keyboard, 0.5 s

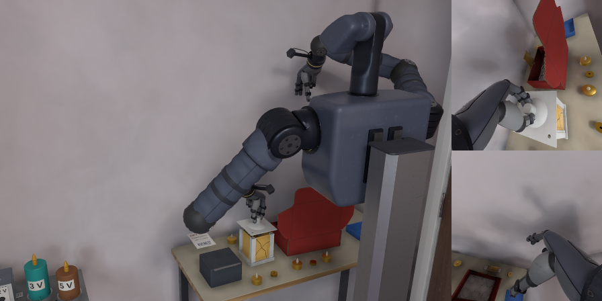R 297 343 1642, 0 100 0, -16 0 99, 96, tips 15 -12 123, 23 106 124, 6 106 125, -10 40 71, -21 38 71. L 120 771 1465, 0 100 0, -49 0 -87, 19, tips 15 -30 124, 24 -64 125, 6 -64 125, -10 -42 56, -22 -42 51. Camera 1721, 0 33 95, 100 0 0

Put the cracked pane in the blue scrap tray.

R> a11 f31 s16 q1 l1 x19 thumb 0 12 1 index 1 -16 2 middle 0 -13 0 ring 0 0 -1 little 0 1 -3 L> a16 r21 s1 x15
